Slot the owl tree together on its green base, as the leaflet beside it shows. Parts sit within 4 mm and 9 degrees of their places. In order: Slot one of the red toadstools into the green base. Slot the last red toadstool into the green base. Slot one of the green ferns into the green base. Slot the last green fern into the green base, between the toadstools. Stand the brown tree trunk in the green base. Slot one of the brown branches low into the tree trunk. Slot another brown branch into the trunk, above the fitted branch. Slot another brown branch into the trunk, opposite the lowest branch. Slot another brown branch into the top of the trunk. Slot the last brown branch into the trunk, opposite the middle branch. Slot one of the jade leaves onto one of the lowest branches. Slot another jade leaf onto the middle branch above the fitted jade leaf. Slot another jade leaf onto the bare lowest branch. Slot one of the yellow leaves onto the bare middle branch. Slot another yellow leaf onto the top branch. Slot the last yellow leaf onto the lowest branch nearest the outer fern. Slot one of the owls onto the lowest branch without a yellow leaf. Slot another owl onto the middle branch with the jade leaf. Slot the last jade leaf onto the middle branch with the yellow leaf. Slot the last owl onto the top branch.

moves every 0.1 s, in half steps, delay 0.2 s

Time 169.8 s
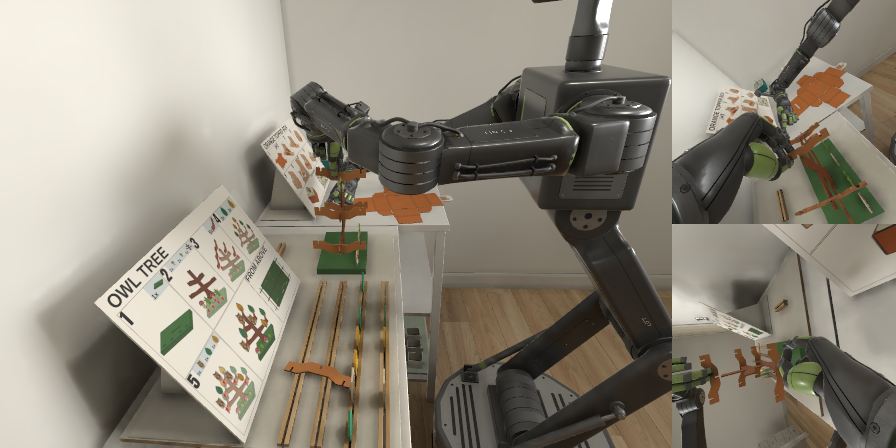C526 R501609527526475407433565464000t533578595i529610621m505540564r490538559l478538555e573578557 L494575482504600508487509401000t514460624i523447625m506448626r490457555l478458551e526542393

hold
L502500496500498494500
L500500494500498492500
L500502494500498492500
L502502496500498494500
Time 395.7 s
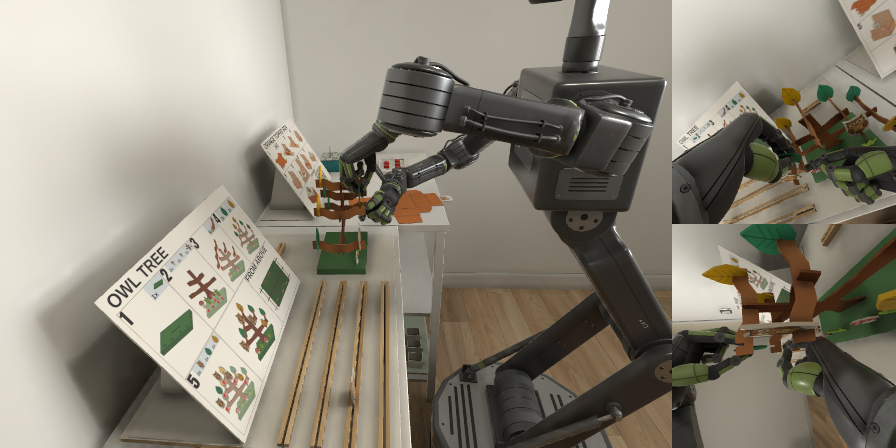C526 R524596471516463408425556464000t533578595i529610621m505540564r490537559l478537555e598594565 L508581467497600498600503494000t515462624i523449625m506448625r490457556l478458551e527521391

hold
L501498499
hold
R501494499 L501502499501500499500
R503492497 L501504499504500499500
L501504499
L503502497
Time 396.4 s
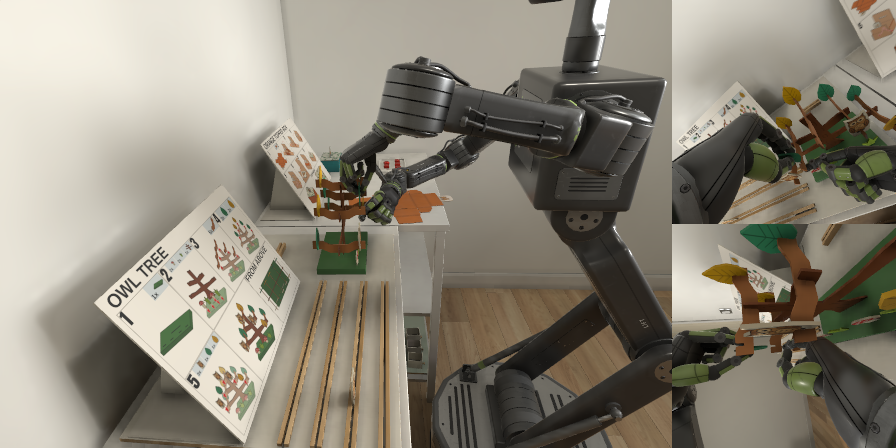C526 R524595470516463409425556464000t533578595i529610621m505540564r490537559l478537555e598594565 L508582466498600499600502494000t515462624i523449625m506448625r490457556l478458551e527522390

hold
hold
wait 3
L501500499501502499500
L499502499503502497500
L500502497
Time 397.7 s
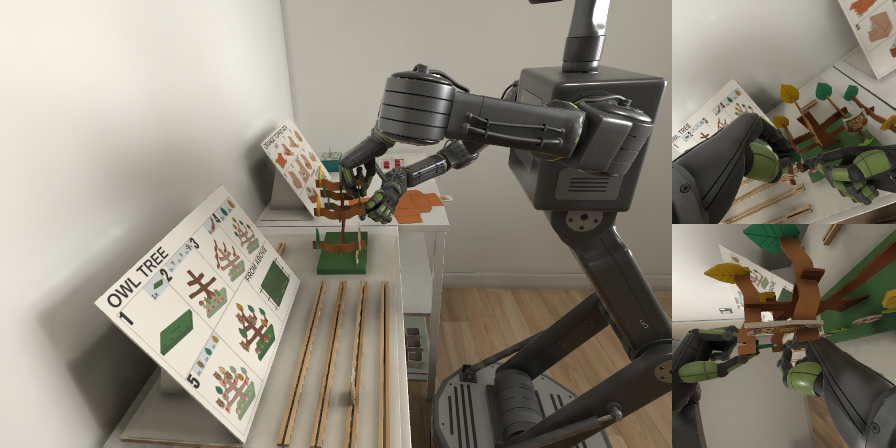C526 R524595470516463408425556464000t533578595i529610621m505540564r490537559l478537555e598594565 L508584466499600502600501493000t515462624i523449625m506448625r490457556l478458551e526524388

R501494499 L503508497
L501510499
Ri502498501 L501510499
R500494500 L501510499
R499494499i502497501e494494503 L503510497500502500500
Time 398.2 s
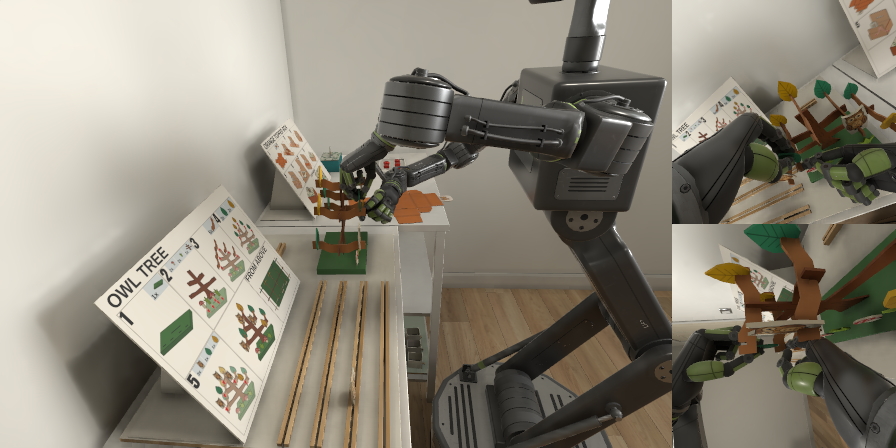C526 R524595470516463408425556464000t533578595i527611621m505540564r490537559l478537555e598593565 L508586466499600502600501493000t515462624i523449625m506448625r490457556l478458551e526525389

L503508497501502501500
Ri503496501 L500508497
R501496499 L501508499
Ri503496501 L503508497
R500496500 L503508497500502500500
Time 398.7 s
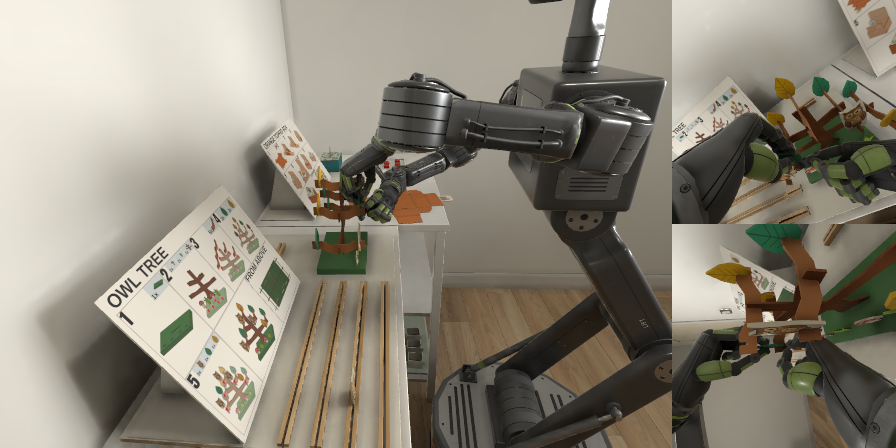C526 R524595470516463408426556464000t533578595i528611621m505540564r490537559l478537555e597592566 L507588466498600502600502492000t515462624i523449625m506448625r490457556l478458551e526526388

hold
Ri503496502 L503506497
R500498497i503495502
R501502499 L503502497500500500500
R503506500i504494502 L503500497
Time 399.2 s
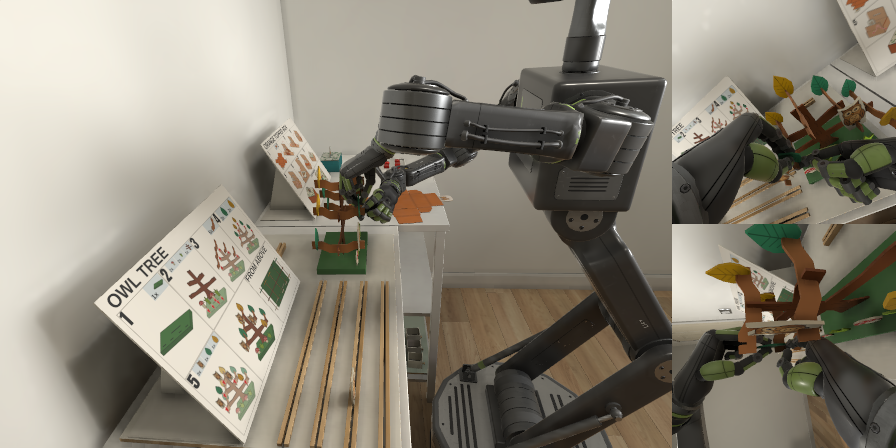C526 R523595470516463408426557464000t533578595i528612621m505540564r490537559l478537555e597592565 L507589466498600503600502492000t515462624i523449625m506448625r490457556l478458551e526527388

R504506502 L501498499
R504506502 L501496499
R504504502i501497501
hold
Ri500499500
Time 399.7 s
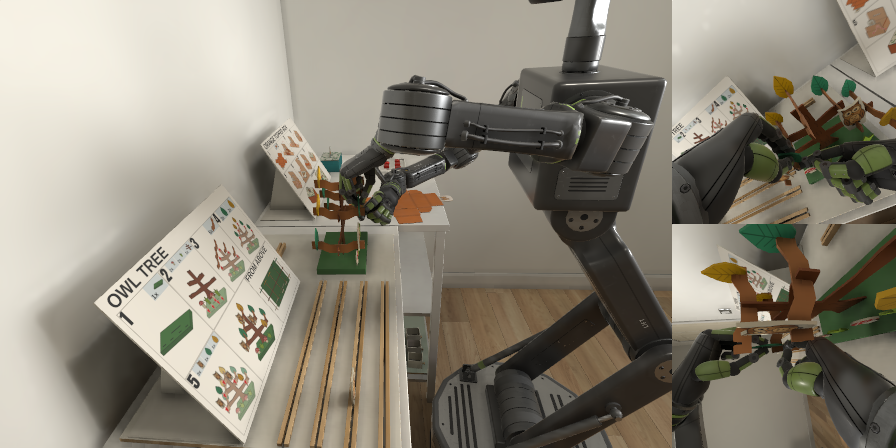C526 R524596470516463409425556464000t533578595i531607622m505540564r490537559l478537555e598594565 L507588466498600503600502491000t515462624i523449625m506448625r490457556l478458551e526527388

Ri499500500
Ri499501500
Ri498502499
Ri498502499
Ri498502499
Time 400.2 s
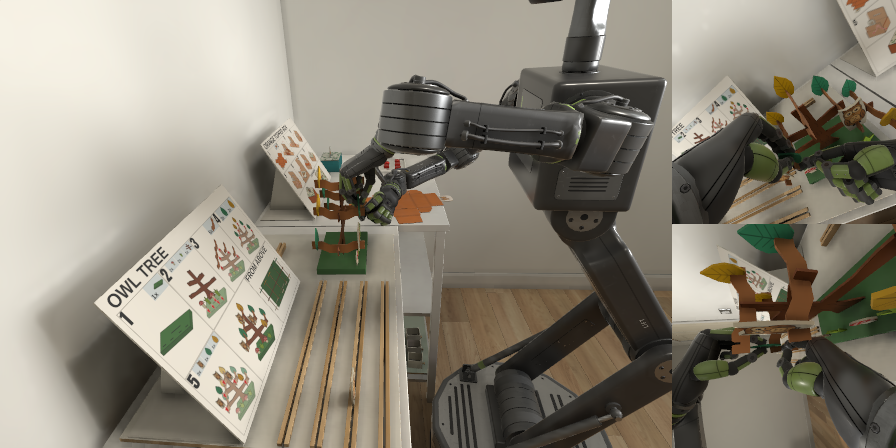C526 R524597471516463409425556464000t533578595i531607622m505540564r490537559l478537555e598594565 L507588466498600503600502492000t515462624i523449625m506448625r490457556l478458551e526527388

hold
Ri500501500 L503496497503500503500
L504496499503500506500
L504496499
L504496499500500503500
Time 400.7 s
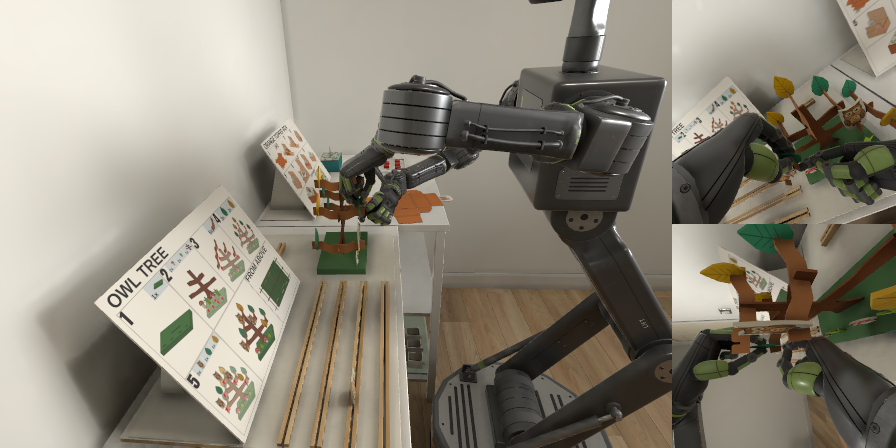C526 R524597471516463409425556464000t533578595i529610621m505540564r490537559l478537555e598594565 L507588466497600504600504492000t515462624i523449625m506448625r490457556l478458551e526527387

hold
hold
hold
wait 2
L501498499501500504500
L503498497502500509500
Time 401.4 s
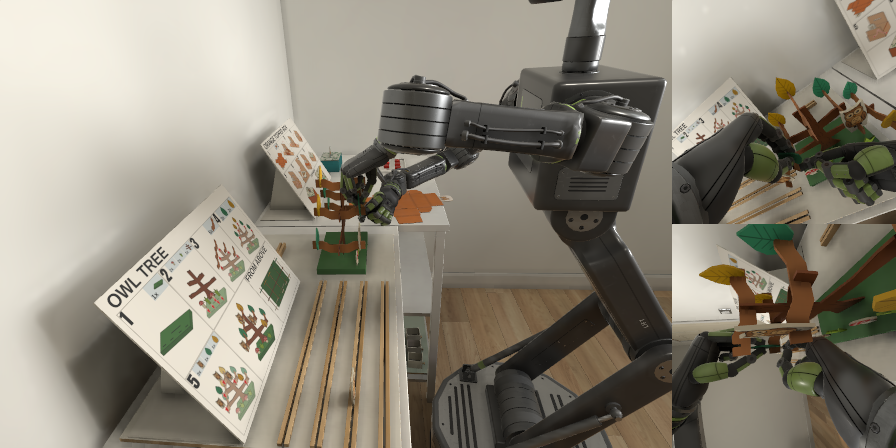C526 R524597471516463408425556464000t533578595i529610621m505540564r490537559l478537555e598594565 L508588466495600504600505492000t515462624i523449625m506448625r490457556l478458551e526527387

L503498497502498509500
L503498497503498506500
hold
hold
hold
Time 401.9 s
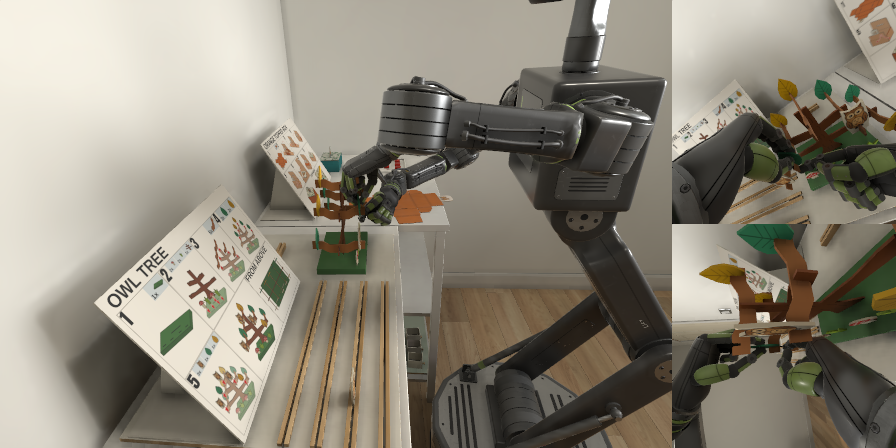C526 R524597471516463408425556464000t533578595i529610621m505540564r490537559l478537555e598594565 L507588466489599505599511493000t515462624i523449625m506448625r490457556l478458551e526527387

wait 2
R516494518 L501498499499502501500t500493498i499503499m500503499
R530488538501502501500 Lt499500500i500501500m500501500
R540476553503506500500 Lt500502500i500498500m500498500
R543462558504514499500 Lt500504500i500496500m500496500
R536454548506524497500 L503496500500498500500t500509500i501487500m500488500r500501502l500501501
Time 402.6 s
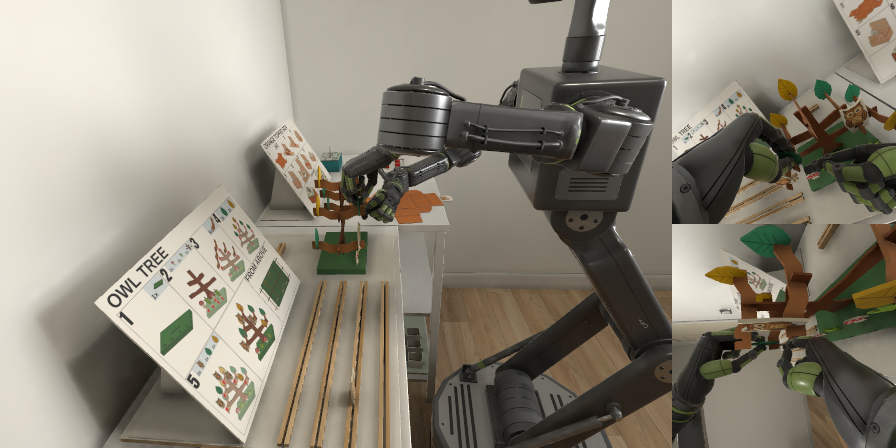C526 R527595476515464408425556466000t533578595i529610621m505540564r490537559l478537555e605590570 L507588466489599505599511492000t515463624i523448626m506448625r490457556l478458551e526527388

R528452534509530498500 L501492499t500510500i500488500m500489500r501503503l501503503
R522452524509534498500 L501478499t500505501i500492500m500492500r500502506l500501504e503482497
R518456519509534498500 L502460496r500501504l501502504e506474492
R504466504506526497500 L502446490r500500503l501501506e510470488
R489478488504520499500 L499448479r500500502e512474472
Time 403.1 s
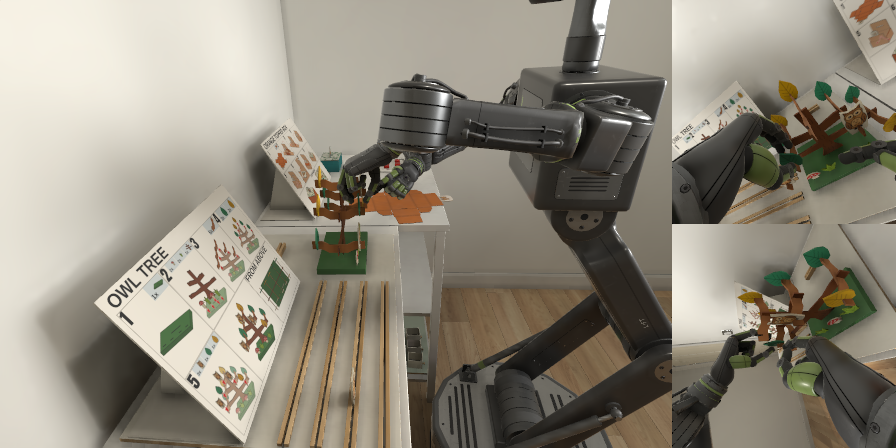C526 R534584487490471405420560490000t533578595i529610621m505540564r490537559l478537555e618573583 L508585466489599505599511492021t515472624i524436626m506436625r490460560l478460554e527524387

R481492477 L495474447r500500502e518488446
R480500475501504499500 L492504418r500500502
R488504481 L493522401499502499500r500500502
L493526398r500500502
L494528399499502499500r500500502
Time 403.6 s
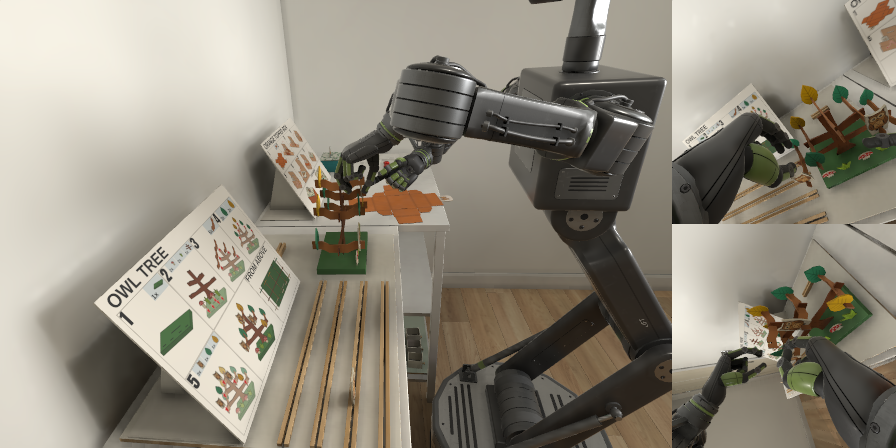C526 R530581484478473406421561501000t533578595i529610621m505540564r490537559l478537555e608565584 L506579454489599505599511492021t515471625i524436626m506436625r490460564l479461559e532523370

L494528402e558526403
L494528402499500499500
L493528401499500499500
L493530401499502499500
L493530401499502499500
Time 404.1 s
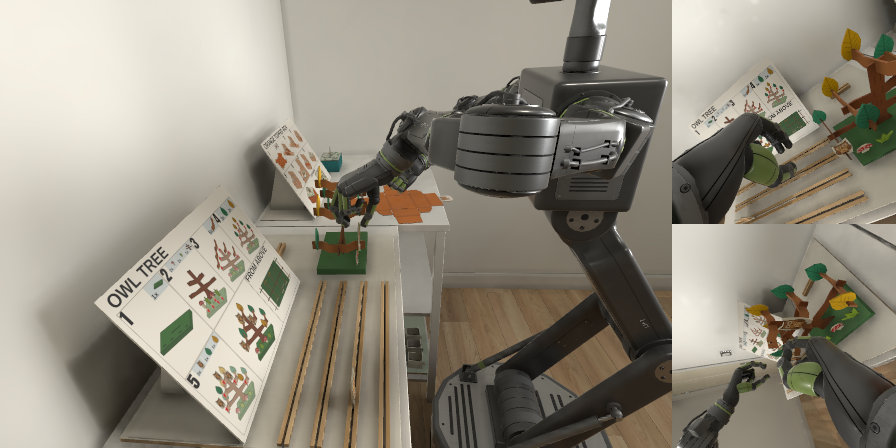C526 R530581484478474406421561502000t533578595i529610621m505540564r490537559l478537555e608565584 L504587427490599504599510491021t515471625i524436626m506435625r490460566l479461559e549532345

L493528401499500499500
L494528402499500499500
L493528403499500499500
L493528403499500499500
L493528403499502499500
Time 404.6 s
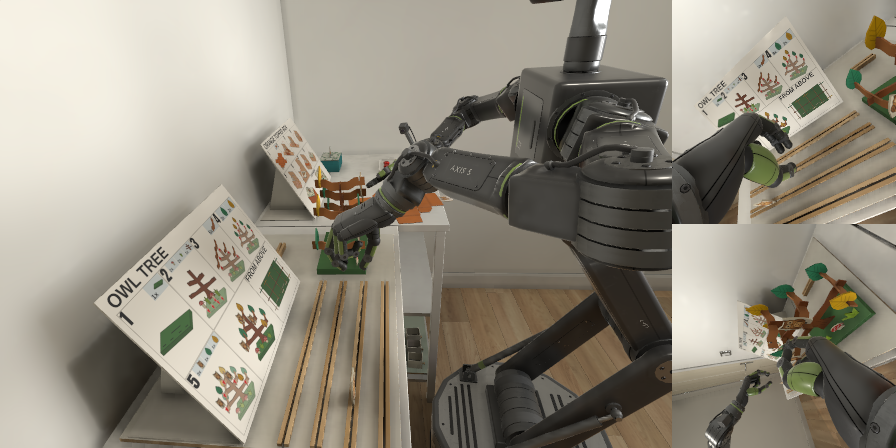C526 R530581484478474406421561502000t533578595i529610621m505540564r490537559l478537555e608565584 L502595400492600503599509490021t515471625i524436626m506435625r490460566l479461559e572541329

L493528403499502499500
L494528405
L495526412499500499500
L496528428
L496532449497502500500e518508499
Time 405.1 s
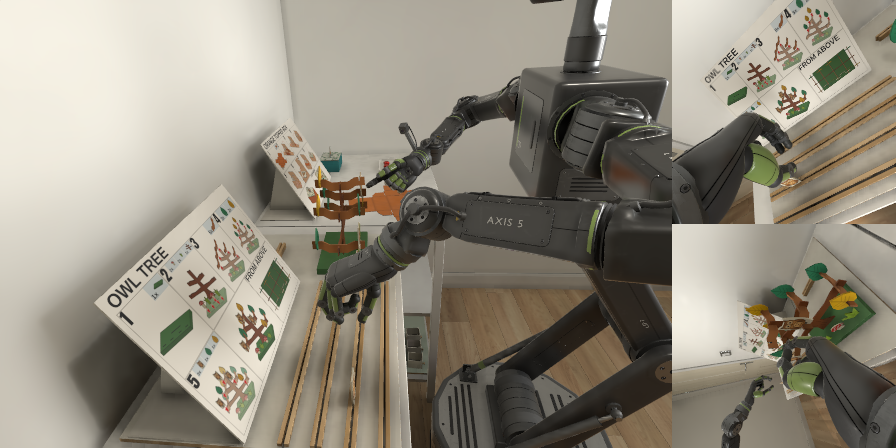C526 R530581484478474406421561502000t533578595i529610621m505540564r490537559l478537555e608565584 L499603373493600502599507489021t515471625i524436626m506435625r490460566l479461559e588544324

L500532473
L499526490
L501514499
L501502501
hold
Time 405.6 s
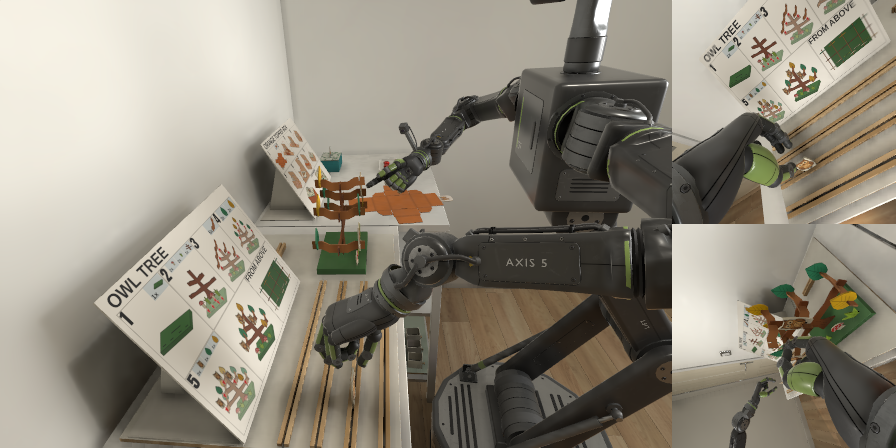C526 R530581484478474406421561502000t533578595i529610621m505540564r490537559l478537555e608565584 L499612363493600501599507488021t515471625i524436626m506435625r490460566l479461559e590545324

L503498503
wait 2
R503498503 L501496504
R501498504
L501498504
R503498503
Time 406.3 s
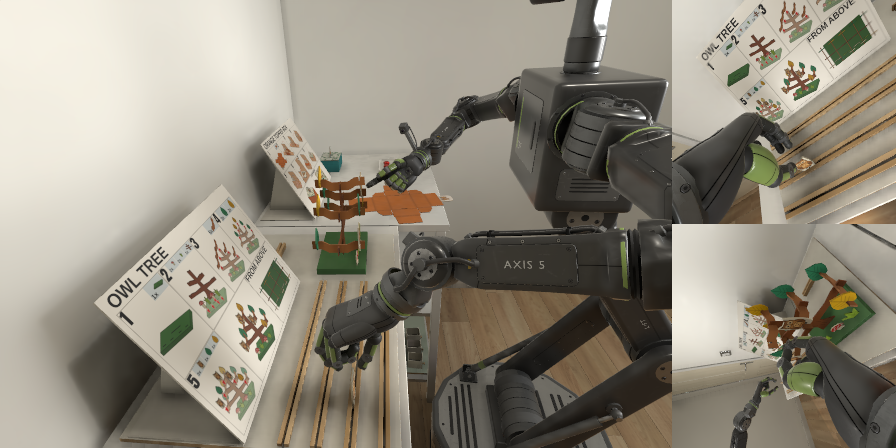C526 R530581484478474406421561502000t533578595i529610621m505540564r490537559l478537555e608565585 L499612364493600501599507488021t515471625i524436626m506435625r490460566l479461559e590545324

hold
hold
L503514500501500499500
L503532500
L503540500
L503538500
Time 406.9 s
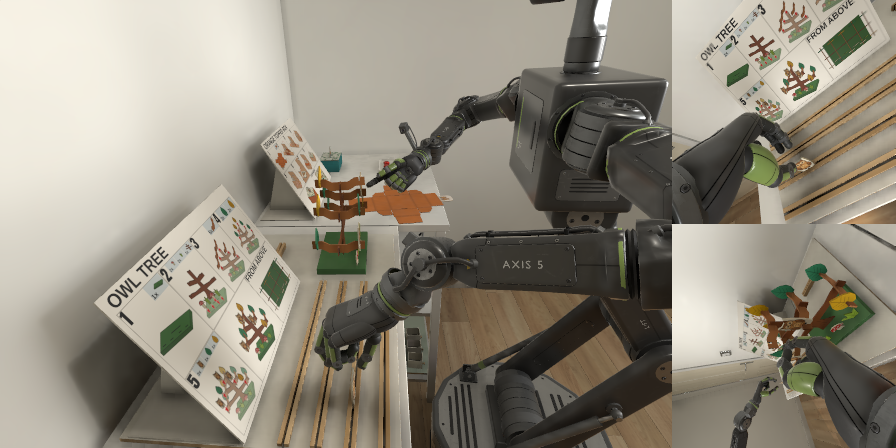C526 R531581484478474406421561502000t533578595i529610621m505540564r490537559l478537555e608565585 L499614364494600502599506488021t515471625i524436626m506435625r490460566l479461559e588545324

R501498501 L504532502
L501522501
L501510501
hold
hold
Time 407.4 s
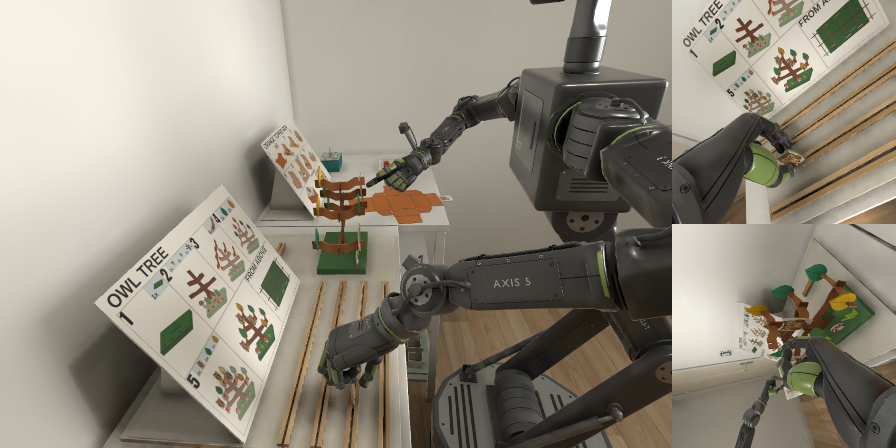C526 R530581484478474406421561502000t533578595i529610621m505540564r490537559l478537555e608565585 L499623364494600502599506488021t515471625i524436626m506435625r490460566l479461559e585545325

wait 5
Lt500493500i500506500m500505500
hold
Lt500493500i500506500m500505500
Lt500494500i500506500m500505500
Lt500494500i500506500m500505500
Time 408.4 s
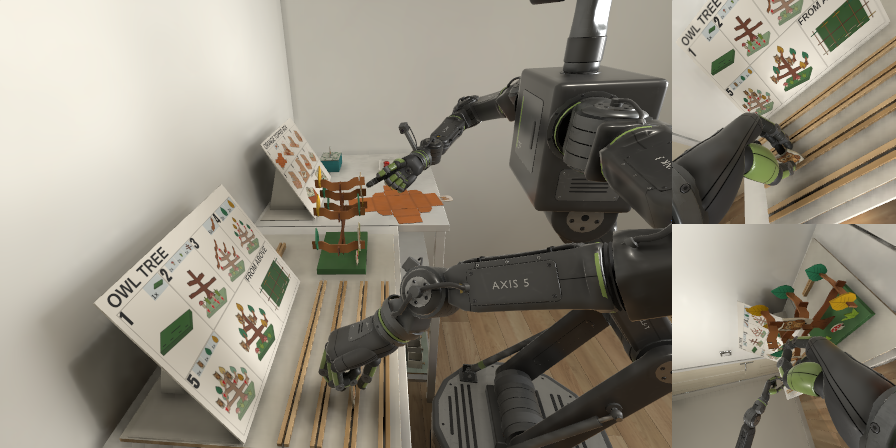C526 R530581484478474406421561502000t533578595i529610621m505540564r490537559l478537555e608565585 L499623364494600502599506488011t515466625i524441626m506440625r490460566l479461559e585545325

Lt500494500i500506500m500505500
Lt500495499i500505499m500505499
Lt500497499i500503499m500501500
Lt501491497i499505498m500502499
Lt502485495i498506498m500504498r500500497l500500498
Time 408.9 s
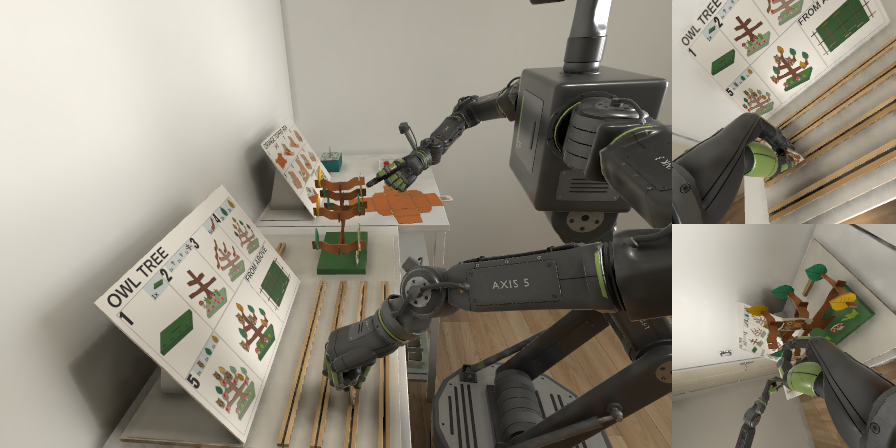C526 R530581484478474406421561502000t533578595i529610621m505540564r490537559l478537555e608565585 L499623364494600502599506488000t515461625i524446626m506446626r490460566l479461559e585545325

Lt502483494i498508497m499506497l501500497
Lr500500497
Li498510496m499507496r500500497l501499497
Lr500500497
L500490500t502484494m500506497l500500498
